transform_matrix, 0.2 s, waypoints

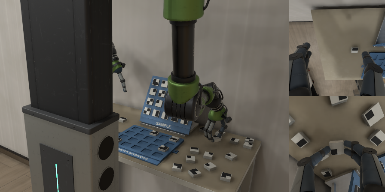R 555 -214 45, 0 -1 -100, -87 49 0, 32, tips 0 -24 145, 12 25 146, -12 24 146. L 614 400 158, -1 0 -100, -13 -99 0, 126, tips 0 75 145, 12 -74 147, -12 -74 147. Base. Camera -629 -540 632, 81 49 -32, 52 -85 3
right matrix: -0.485 -0.874 0.002 0.555 -0.874 0.485 -0.005 -0.214 0.004 -0.004 -1.000 0.045; gripper: 0.032; thumb: 0.000 -0.024 0.145; index: 0.012 0.025 0.146; middle: -0.012 0.024 0.146
left matrix: 0.992 -0.128 -0.007 0.614 -0.128 -0.992 -0.002 0.400 -0.007 0.003 -1.000 0.158; gripper: 0.126; thumb: 0.000 0.075 0.145; index: 0.012 -0.074 0.147; middle: -0.012 -0.074 0.147
base: 0.000 0.000 0.000

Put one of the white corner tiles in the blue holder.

right matrix: -0.431 -0.902 0.001 0.537 -0.902 0.431 -0.006 -0.173 0.005 -0.004 -1.000 0.062; gripper: 0.017; thumb: 0.000 -0.017 0.142; index: 0.012 0.018 0.144; middle: -0.012 0.018 0.144
left matrix: 0.992 -0.128 -0.007 0.613 -0.128 -0.992 -0.003 0.400 -0.007 0.004 -1.000 0.158
